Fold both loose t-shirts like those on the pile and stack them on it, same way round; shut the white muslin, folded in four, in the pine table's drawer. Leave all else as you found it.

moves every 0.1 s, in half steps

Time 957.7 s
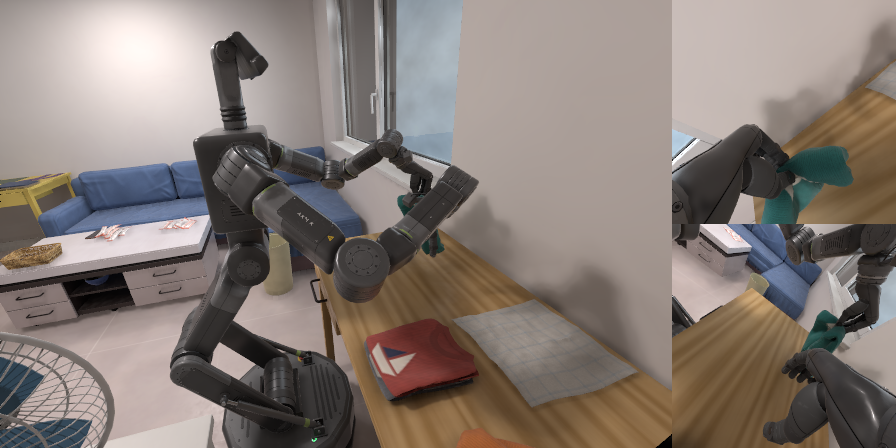C523 R552601437500600500482500598073t515503624i521590625m504591625r487591622l473591608e503575368 L564589502500600500402500480001t515463625i520446627m503448626r487453621l473451609e489574547

hold
hold
hold
hold
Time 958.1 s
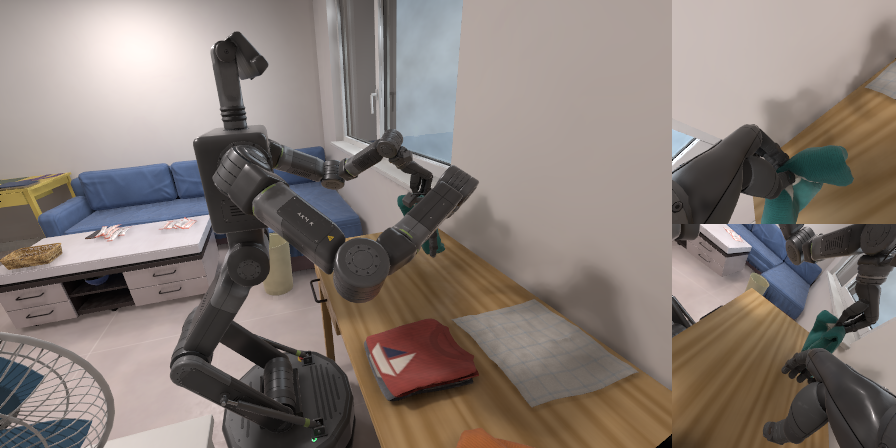C523 R552601437500600500482500598073t515503624i521590625m504591625r487591622l473591608e503575368 L564589502500600500402500480001t515463625i520446627m503448626r487453621l473451609e489574547

hold
hold
hold
hold
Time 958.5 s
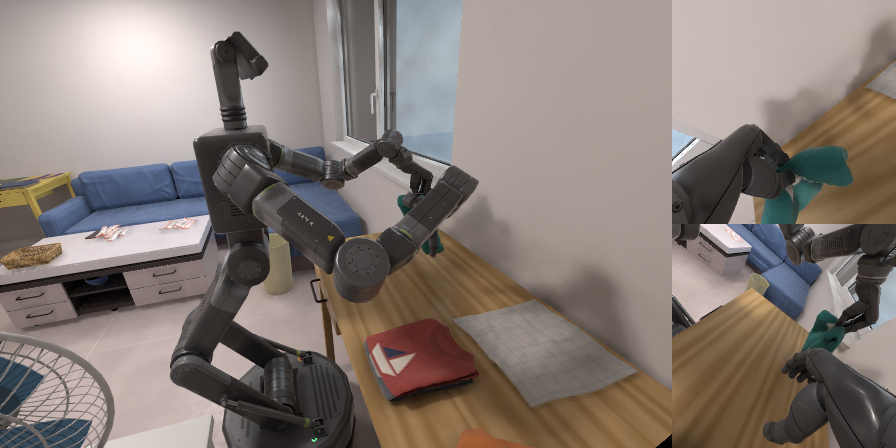C523 R552601437500600500482500598073t515503624i521590625m504591625r487591622l473591608e503575368 L564589502500600500402500480001t515463625i520446627m503448626r487453621l473451609e489574547

hold
hold
hold
hold
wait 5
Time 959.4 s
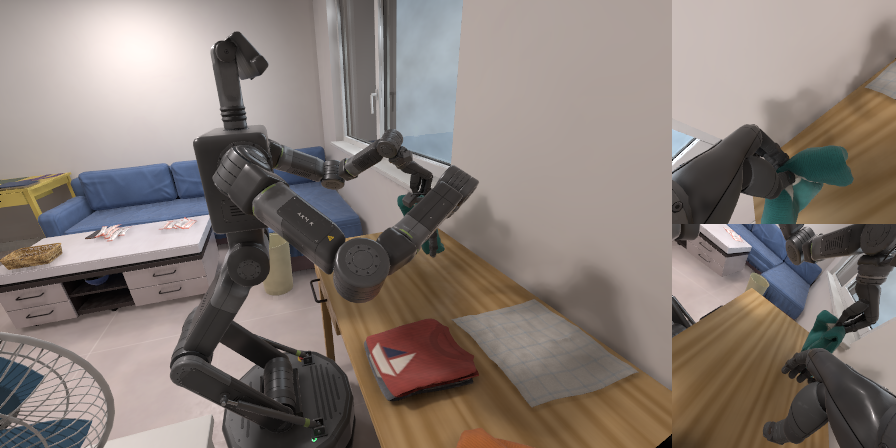C523 R552601437500600500482500598073t515503624i521590625m504591625r487591622l473591608e503575368 L564589502500600500402500480001t515463625i520446627m503448626r487453621l473451609e489574547

L495498505500506500500
L493498507500512500500
L493498509500516500500
L493496509500518500500
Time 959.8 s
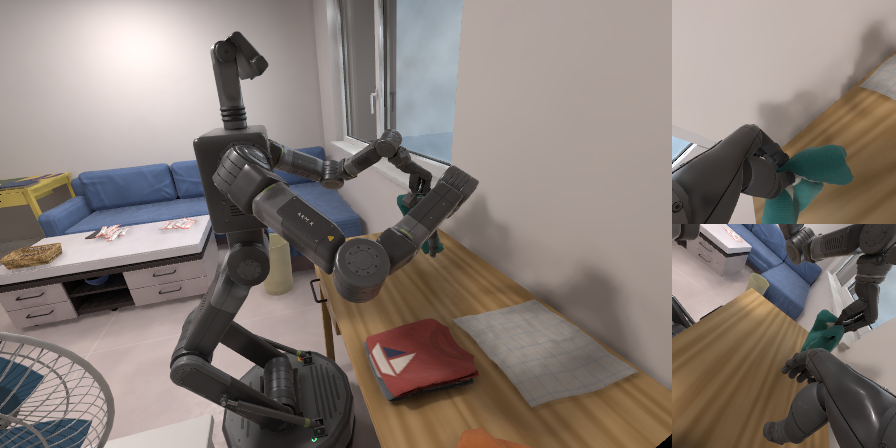C523 R552601437500600500482500598073t515503624i521590625m504591625r487591622l473591608e503575368 L564590502500600500401500487001t516463625i520446627m503448626r487453621l473451609e488575549

L493496509500520500500
L491498509500520500500
L491498509500522500500
L491496509500522498500
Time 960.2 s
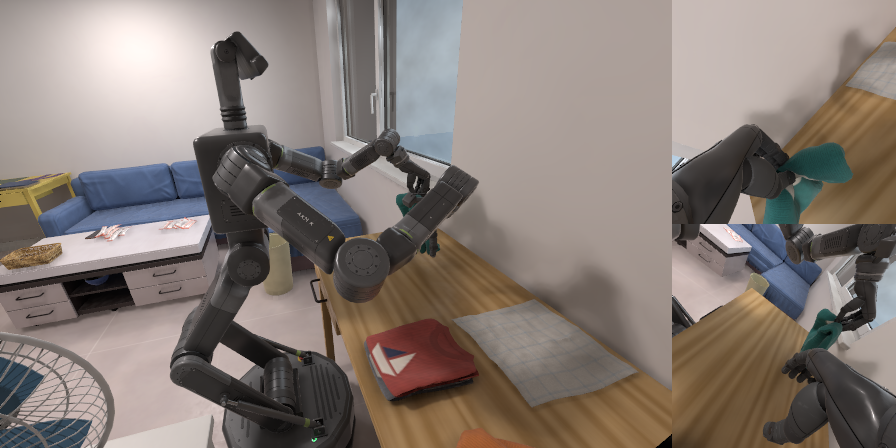C523 R552601437500600500482500598073t515503624i521590625m504591625r487591622l473591608e503575368 L563590504500600500400500502001t516463625i520446627m503448626r487453621l473451609e486575553

L492496511498524500500
L492498511498526500500
L492498513500526500500
L490498514500526500500
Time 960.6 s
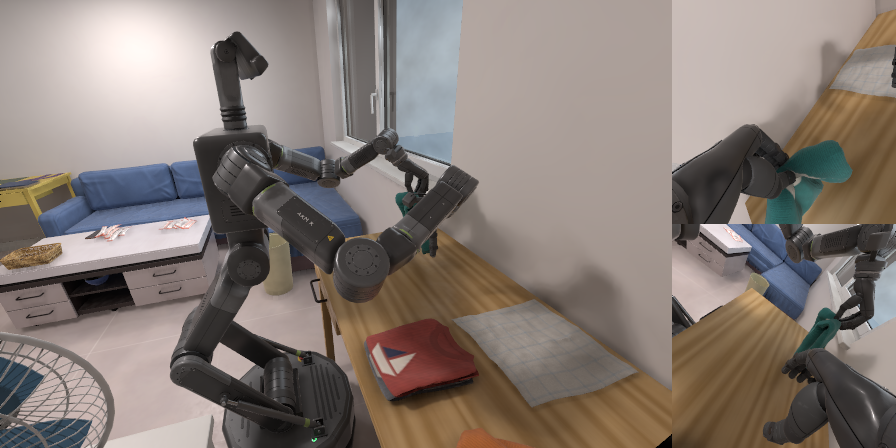C523 R552601437500600500482500598073t515503624i521590625m504591625r487591622l473591608e503575368 L561589506500600500402500519000t516463625i520446627m503448626r487453621l473451609e483575557

L490498512500528500500
L490498514500530500500
L490496512498530500500
L490496514498530500500
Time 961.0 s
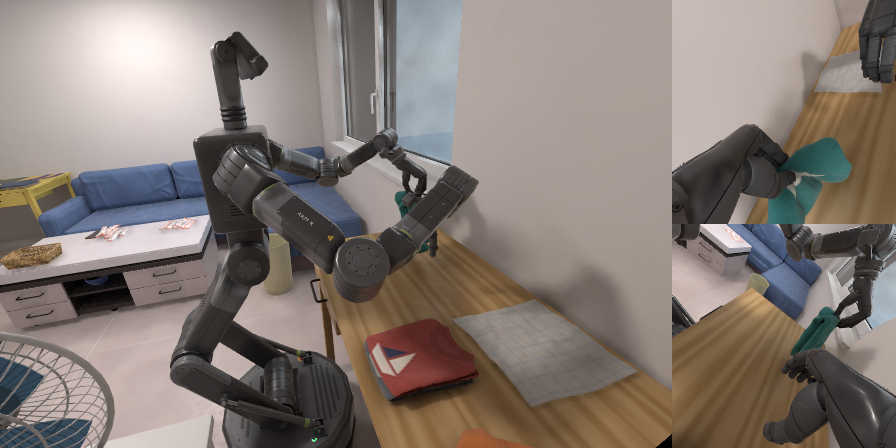C523 R552601437500600500482500598073t515503624i521590625m504591625r487591622l473591608e503575368 L560589508500600500408500539000t517462625i520446627m503449626r487453621l473451609e481575561

L490498514500530500500
L490498514500532500500
L490498514500532500500
L488496514500532500500
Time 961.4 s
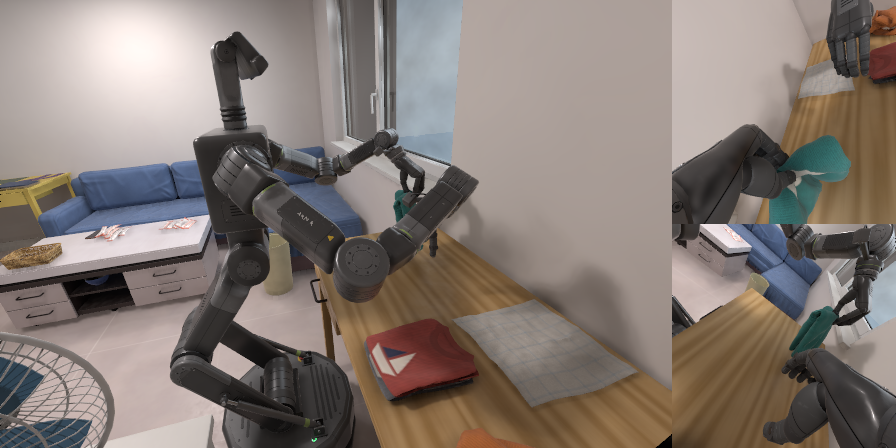C523 R552601437500600500482500598073t515503624i521590625m504591625r487591622l473591608e503575368 L558589511500600500419500558000t517462625i520446627m503449626r487453621l473451609e480574563

L488498514500532500500
L490498516498534500500
L490498516498534500500
L490496514500532500500
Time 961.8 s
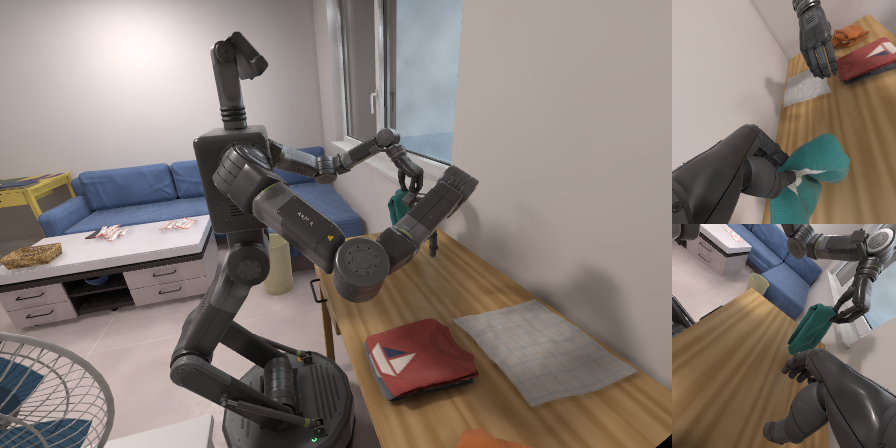C523 R552601437500600500482500598073t515503624i521590625m504591625r487591622l473591608e503575368 L557590514500600500435500576000t517462625i520446627m503449626r487453621l473451609e479573565

L488496514500532500500
L488496514500534500500
L488498514500534500500i499523490
L490498514500534500500
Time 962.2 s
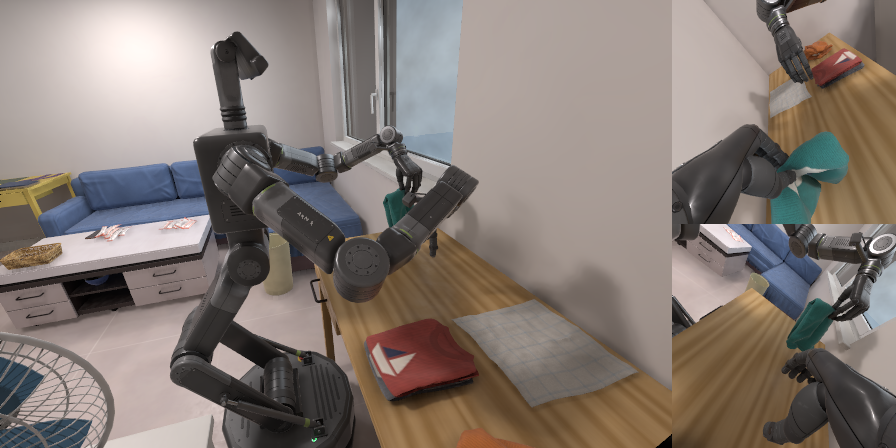C523 R552601437500600500482500598073t515503624i521590625m504591625r487591622l473591608e503575368 L555589517500600500454500589000t518462625i520446627m503449626r487453621l473451609e480571565

L490498514500532500500
L490498514500532500500
L490498512500532500500
L488498514500532500500
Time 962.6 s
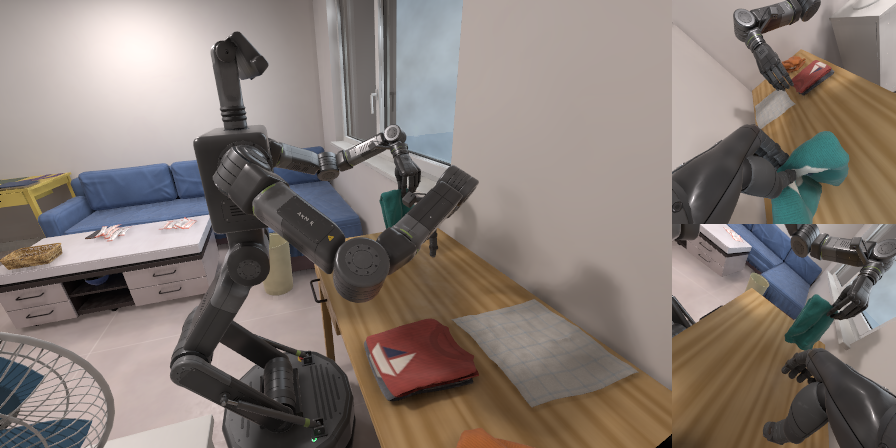C523 R552601437500600500482500598073t515503624i521590625m504591625r487591622l473591608e503575368 L553589519500600500476500597000t518462624i521445627m503449626r487453621l473451609e482569564

L488498512500532500500
L490498512500532500500
L490498512500530500500
L490496514500530500500
